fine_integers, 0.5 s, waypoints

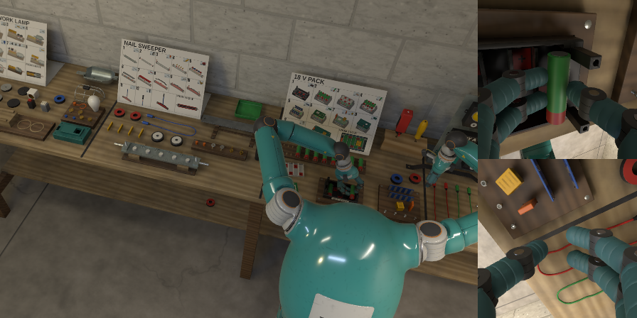R 424 -300 166, 0 0 -100, 91 -41 0, 15, tips 0 -17 145, 12 16 147, -12 16 147. L 389 -27 50, -1 -43 -90, -1 -90 43, 14, tips 0 16 146, 12 -15 147, -12 -15 147. Base. Camera -785 262 1485, 64 11 -76, 23 -97 6
42383,-30019,16630,26357,17058,-21,1516,0,-1675,14535,1151,1550,14672,-1151,1551,14672,38925,-2697,4997,26988,-186,-123,1374,0,1567,14552,1151,-1522,14668,-1152,-1513,14655,0,0,0

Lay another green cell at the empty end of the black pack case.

42385,-30016,16624,26357,17059,-22,1523,0,-1720,14539,1151,1539,14676,-1151,1539,14676,38785,-2734,4344,26987,25,-83,1,0,1067,14352,1151,-1122,14468,-1151,-1113,14555,1,9,0
